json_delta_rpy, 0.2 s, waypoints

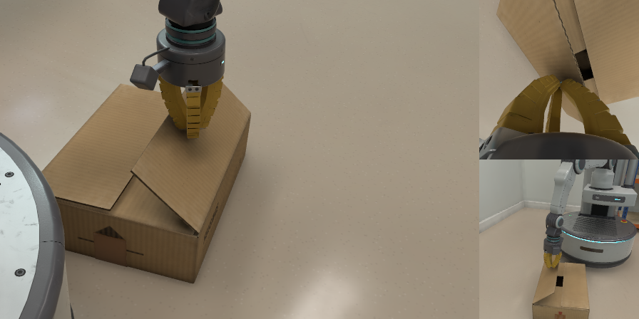R 503 -189 165, 9 -4 -100, 0 100 -4, 1. Camera -95 -465 604, 76 25 -59, 39 -91 11

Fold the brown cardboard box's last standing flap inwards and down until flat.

{"arm": {"position": {"x": -3.3, "y": 21.3, "z": -28.2}, "rotation": {"roll": 0.6, "pitch": 1.0, "yaw": 0.0}, "grip": 0.02}}
